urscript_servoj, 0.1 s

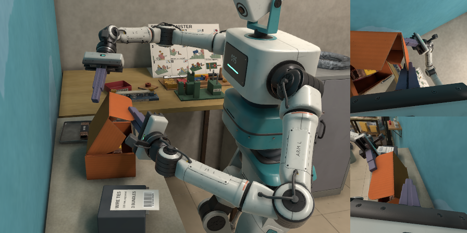R joints 90 38 -82 82 -61 54 -40, 587 -31 196, 20 76 -61, 97 -26 0, 0. L joints 26 49 -37 108 -35 36 -15, 476 51 180, 28 -95 10, -33 0 94, 2. Torso joints 340. Base. Camera 532 988 610, -18 -89 -43, -98 18 4
servoj([1.5648, 0.6672, -1.4296, 1.4262, -1.0569, 0.9512, -0.6947]) # right
rq_move(255) # right
servoj([0.4537, 0.8586, -0.6506, 1.8814, -0.6178, 0.6212, -0.2556]) # left
rq_move(251) # left
set_torso([0.340])
set_base([0.000, 0.000, 0.0000])

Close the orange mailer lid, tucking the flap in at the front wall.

servoj([1.5384, 0.5535, -1.3965, 1.3017, -1.0048, 1.0391, -0.8337]) # right
servoj([0.4147, 0.8035, -0.6077, 1.8367, -0.6208, 0.6747, -0.3796]) # left
rq_move(255) # left
